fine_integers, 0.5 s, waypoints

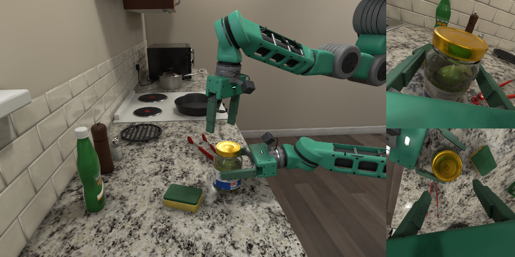R 550 -254 192, 9 -3 -100, 92 39 7, 86. L 556 -230 79, 92 -39 -12, -39 -92 0, 101. Base. Camera 875 304 459, -36 -84 -40, -92 40 -2
55018,-25440,19217,16856,25441,321,8595,55576,-23020,7865,21261,-4265,18882,10065,0,0,0

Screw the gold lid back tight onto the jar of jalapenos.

56854,-34973,22717,13015,24501,937,8594,54659,-22620,7865,21297,-4307,18878,10310,-2,31,0
